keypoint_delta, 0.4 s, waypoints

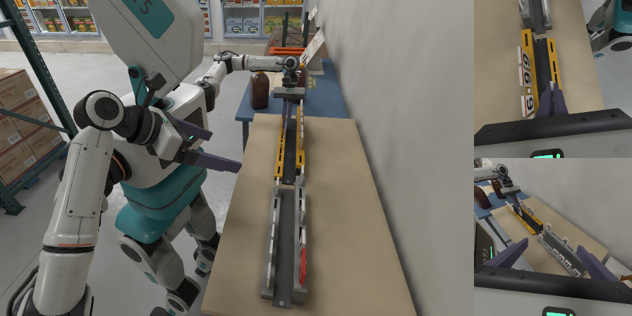R -52 350 473, 67 61 42, 51 3 -86, 128. L 195 603 978, -8 92 -39, -98 0 19, 6. Base. Camera 734, -2 62 78, 100 3 0

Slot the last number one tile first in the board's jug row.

R500500500 L501532572507500500495500502 B500500500
